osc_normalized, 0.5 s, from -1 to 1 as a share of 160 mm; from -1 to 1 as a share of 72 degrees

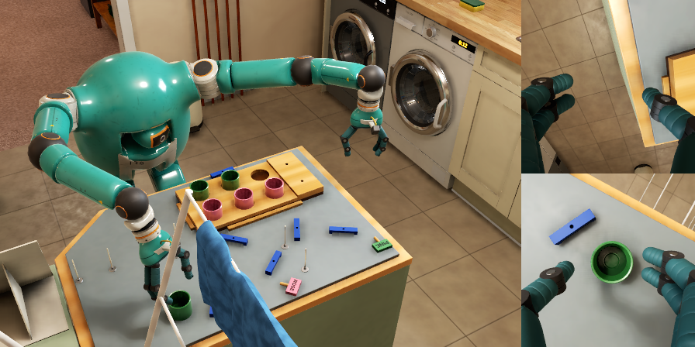R 753 -120 100, 34 21 -92, 52 -85 0, 69, tips 0 -44 146, 12 42 147, -12 43 147. L 565 527 152, 1 -1 -100, -33 -94 1, 70, tips 0 44 145, 12 -43 146, -12 -43 146. Base. Camera 1627 -313 1120, -71 34 -62, 45 89 -2

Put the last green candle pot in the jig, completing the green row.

[0.023, -0.015, -0.024, 0.007, -0.002, -0.010, -0.09, 0.000, 0.011, 0.000, 0.000, -0.014, 0.000, 0.000, -0.017, 0.000, 0.000, 0.000, 0.000, 0.000, 0.000, 0.000, -0.11, 0.000, 0.000, 0.000, 0.000, 0.000, 0.000, 0.000, 0.000, 0.000, 0.000, 0.000, 0.000]
